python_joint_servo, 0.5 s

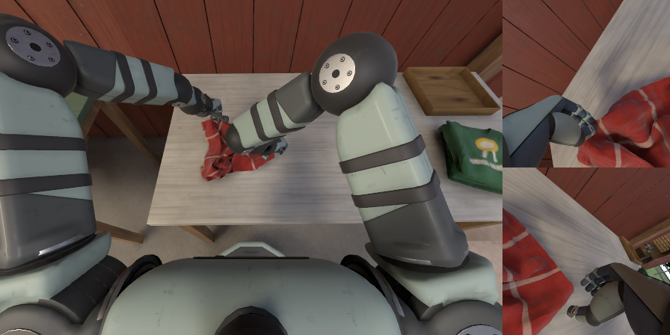R joints 121 -14 43 103 65 -4 63, 470 -68 855, -1 0 -100, 70 -72 -1, 36, tips 12 15 105, 18 64 105, 3 64 105, -10 64 102. L joints 125 12 28 97 21 7 -19, 589 122 885, 0 0 -100, -98 20 0, 0, tips 13 -37 103, 18 -48 105, 3 -47 104, -10 -43 103. Torso joints 698. Base. Head 0 62. Camera 119 1 1412, 47 0 -88, 0 -100 0
right.servo_j([2.120, -0.250, 0.748, 1.795, 1.141, -0.078, 1.092])
right.gripper.move(0.036)
right.move_thumb(0.012, 0.015, 0.105)
right.move_index(0.018, 0.064, 0.105)
right.move_middle(0.003, 0.064, 0.105)
right.move_ring(-0.010, 0.064, 0.102)
left.servo_j([2.176, 0.217, 0.480, 1.689, 0.359, 0.118, -0.338])
left.gripper.move(0.000)
left.move_thumb(0.013, -0.037, 0.103)
left.move_index(0.018, -0.048, 0.105)
left.move_middle(0.003, -0.047, 0.104)
left.move_ring(-0.010, -0.043, 0.103)
torso.move(0.698)
base.move(0.000, 0.000, 0.000)
head.move(0.001, 1.082)

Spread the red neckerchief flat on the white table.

right.servo_j([2.078, -0.293, 0.743, 1.722, 1.163, -0.123, 1.127])
right.move_thumb(0.013, 0.015, 0.104)
left.servo_j([2.181, 0.242, 0.462, 1.681, 0.311, 0.091, -0.410])
left.move_thumb(0.015, -0.048, 0.098)
left.move_index(0.017, -0.038, 0.101)
left.move_middle(0.003, -0.043, 0.103)
left.move_ring(-0.010, -0.042, 0.103)
